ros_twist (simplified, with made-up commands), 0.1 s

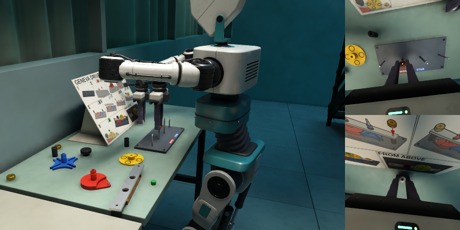R 512 -26 15, 0 0 -100, 26 -97 0, 22. L 296 133 78, 0 0 -100, 26 -96 0, 22. Base. Camera -387 1173 541, 48 -82 -31, -86 -51 3

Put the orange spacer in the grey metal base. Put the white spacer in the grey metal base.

right_twist: {linear: {x: 0.000, y: 0.000, z: 0.000}, angular: {x: 0.00, y: 0.00, z: 0.00}}
right_gripper: {position: 0.001}
left_twist: {linear: {x: 0.000, y: 0.000, z: -0.099}, angular: {x: 0.00, y: 0.00, z: 0.00}}
left_gripper: {position: 0.000}
cmd_vel: {linear: {x: 0.000, y: 0.000}, angular: {z: 0.00}}
